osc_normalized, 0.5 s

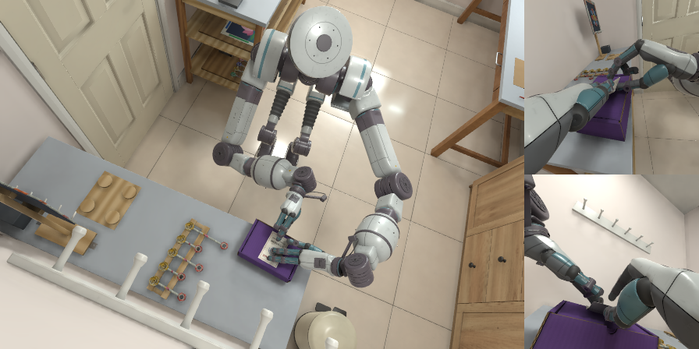R 853 80 112, 88 -9 -48, 43 -29 85, 5, tips 22 40 153, 24 77 155, 9 54 93. L 875 187 53, -28 -17 -94, -34 94 -7, 37, tips 72 -128 91, 37 -177 120, 8 -194 120. Base. Camera 1173 -42 1285, -41 -1 -91, -29 95 12

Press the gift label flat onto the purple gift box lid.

[0.010, -0.005, -0.019, 0.000, 0.000, 0.000, 0.91, 0.000, 0.000, 0.000, 0.000, 0.000, 0.000, 0.000, 0.000, 0.000, 0.002, -0.001, -0.061, 0.000, 0.000, 0.000, 0.61, 0.000, 0.000, 0.000, 0.000, 0.000, 0.000, -0.017, 0.015, 0.019, 0.000, 0.000, 0.000]
